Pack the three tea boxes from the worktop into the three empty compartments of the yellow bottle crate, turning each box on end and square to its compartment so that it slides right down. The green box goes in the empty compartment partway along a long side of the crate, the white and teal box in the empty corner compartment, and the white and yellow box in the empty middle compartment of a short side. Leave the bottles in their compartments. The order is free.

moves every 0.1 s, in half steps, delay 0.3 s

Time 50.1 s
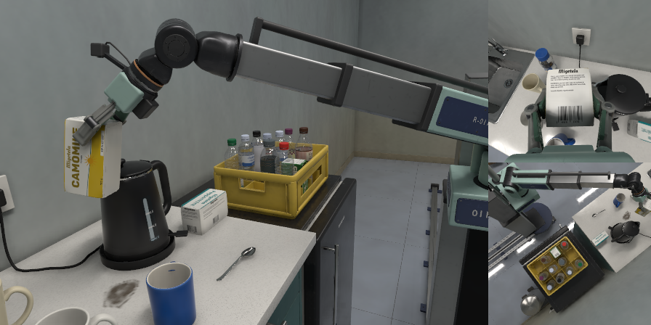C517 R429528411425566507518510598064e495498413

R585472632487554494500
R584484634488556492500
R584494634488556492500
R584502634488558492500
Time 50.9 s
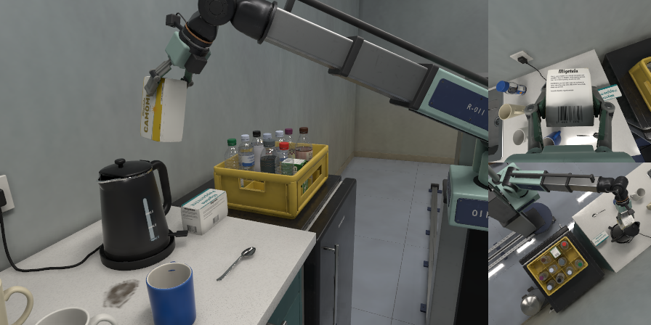C517 R455516452441573535567521571064e511485435

R583536627495564491500
R581540626495564491500
R580544624496566489500
R579546623498566490500
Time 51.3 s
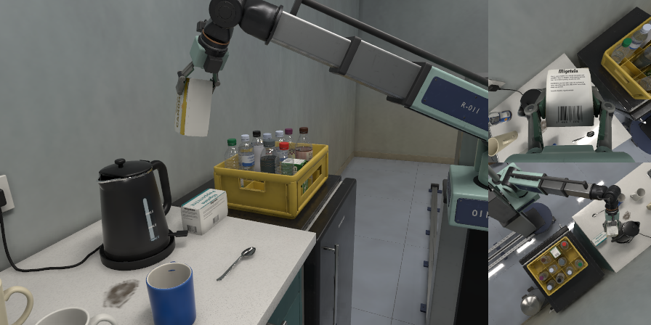C517 R469519474458577548588521543064e515486447

R578548620500566489500
R578552618500566489500
R578558618501562487500
R577564616501558487500
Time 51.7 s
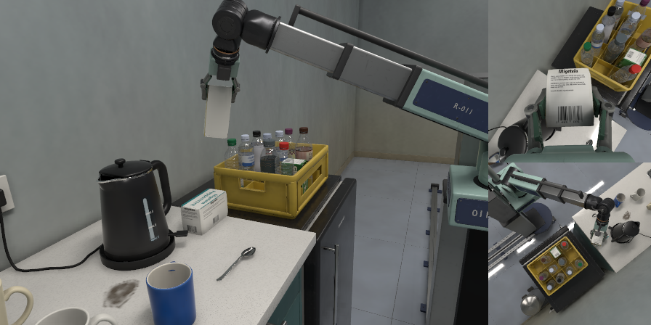C517 R482526494481580557598517509064e515490461

R572568609502550486500
R565570599502542486500
R553574578502532486500
R538574557499522487500
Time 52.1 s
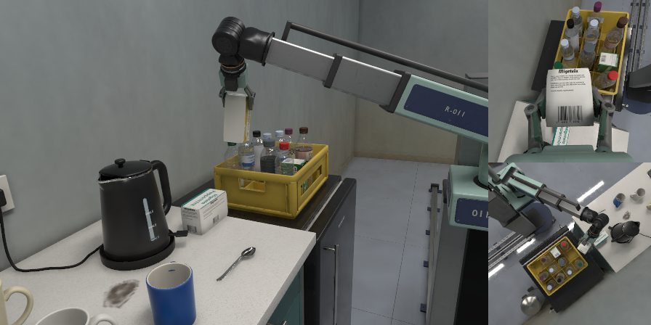C517 R495535514507580559596511474064e514498476

R523566532499512488500
R511554516500506491500
R504534506
R502518501499500497500
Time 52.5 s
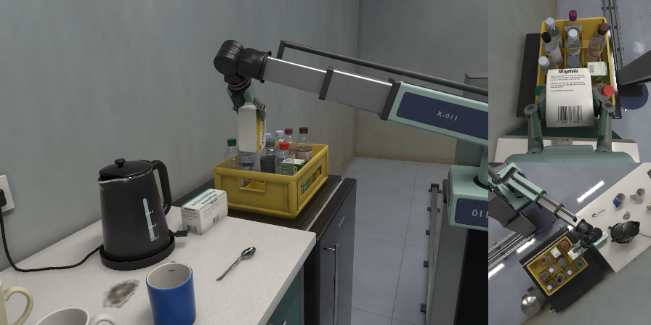C517 R504547528525579557589504455064e513509490

hold
hold
hold
R502514501
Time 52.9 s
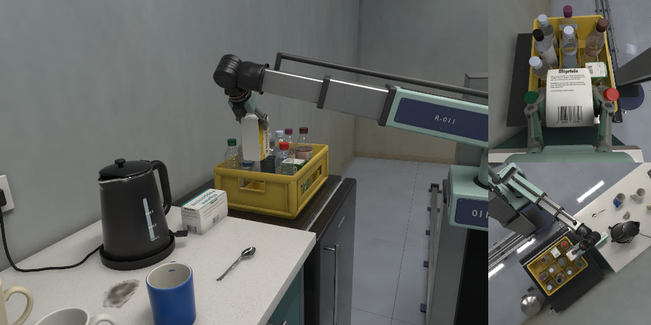C517 R505554530530578556588500453064e512516492

R504530502
R504552502
R502568501
R503586499
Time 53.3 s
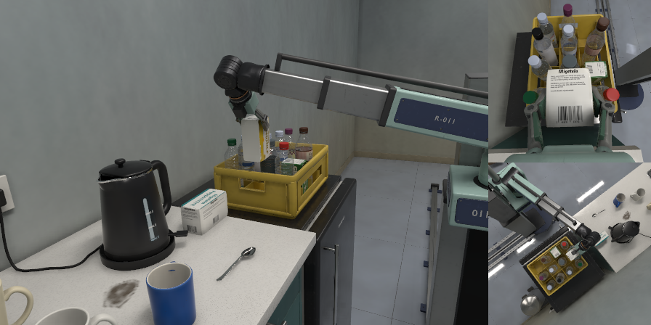C517 R505555530530578555588500453064e512516492

R501600498
R501612498
R500616500
R500608500
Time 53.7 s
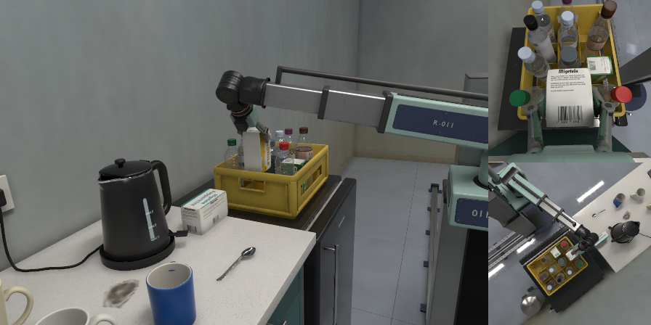C517 R506567530530578555588500453064e512525492

R500596500
R501574498
R501556498
R501536498
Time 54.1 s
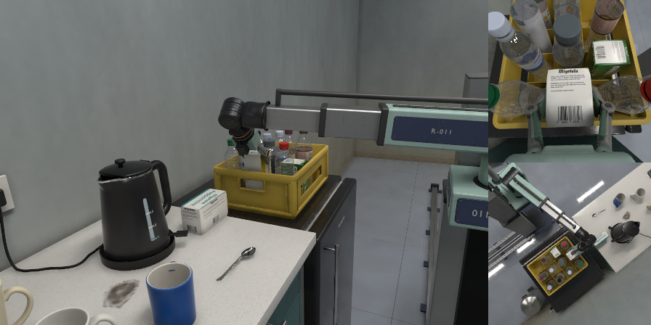C517 R506585530530578556588499453064e513541492

R500526500
R498516499
R498512499
hold
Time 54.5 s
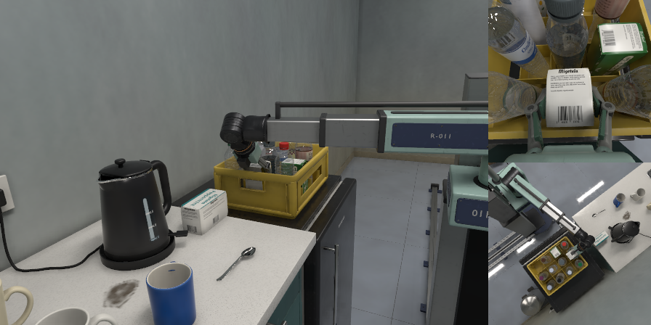C517 R506594530530578556588500453064e513550492

hold
hold
R501500498
hold
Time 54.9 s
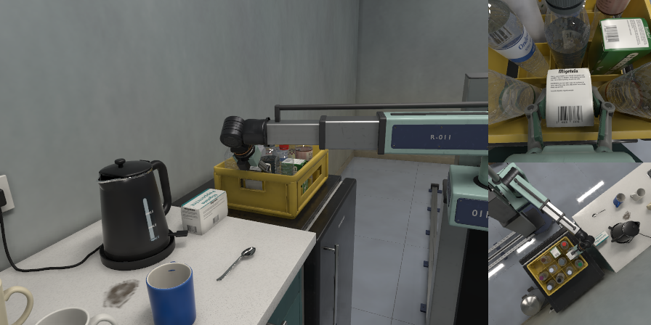C517 R506596530530577556588500453064e513552492

hold
R501500498499500502516
hold
hold
R500500500498500499500
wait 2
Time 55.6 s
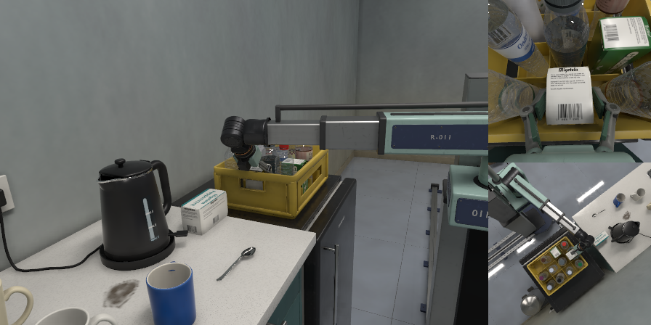C517 R506596530529578556588500453080e513552492

hold
hold
R497482497
R492462490
R482434477
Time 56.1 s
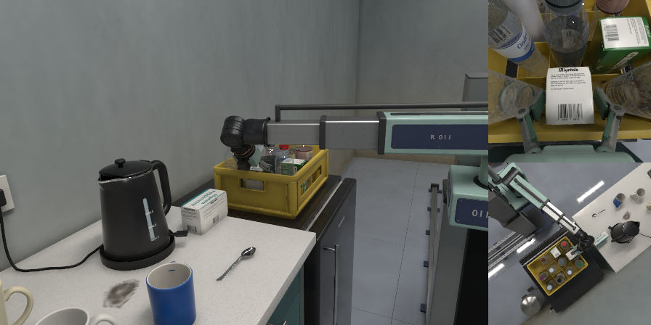C517 R506596530530578555588500453080e513552492

R473416462497500501500
R460414447483500508500
R448420435468500518500
R445436432450500528500
